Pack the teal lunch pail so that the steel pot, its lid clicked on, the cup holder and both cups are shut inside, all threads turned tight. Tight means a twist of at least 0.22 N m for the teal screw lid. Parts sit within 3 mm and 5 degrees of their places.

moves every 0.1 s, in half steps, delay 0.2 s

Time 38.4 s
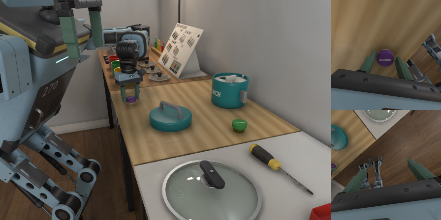C525 R459526377500600500489500401110e390485346 L460603496500600500418500442045e466545573

L500496500
L500486500500500500495
L500470500
L500446500
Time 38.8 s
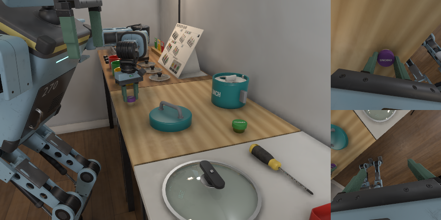C525 R459526377500600500489500401110e390485346 L460603496500600500418500442042e466545573

L502424500
L502408500
Re502500500 L502400500e494440499
L500402500e493442495
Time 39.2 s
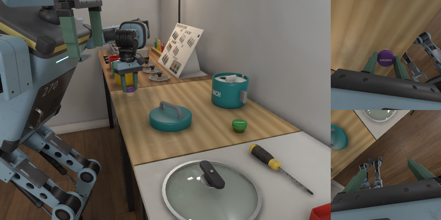C525 R459526377500600500489500401110e390485346 L460589497500600500418500442042e465539573

L500416500e494454497
L500440500e496468496
L502462500e498480496
L502484500e500492496
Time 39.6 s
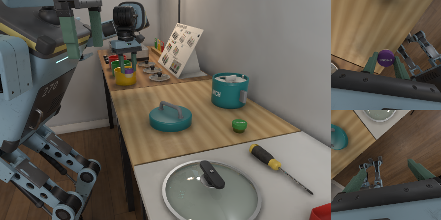C525 R459526377500600500489500401110e390485346 L460569497500600500418500442042e464528573

Le500498498
L500500500
hold
B501500499
